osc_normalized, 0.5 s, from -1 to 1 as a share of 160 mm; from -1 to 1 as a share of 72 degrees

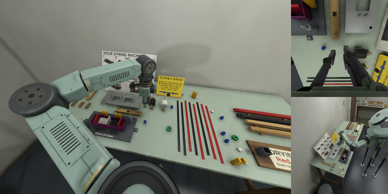R 642 -75 101, 0 0 -100, 94 -35 0, 23. Base. Camera 237 -13 552, 71 -11 -70, -15 -99 0

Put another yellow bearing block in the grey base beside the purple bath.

[0.000, 0.000, 0.000, 0.000, 0.000, 0.000, 0.61, 0.000, -0.054, 0.000]
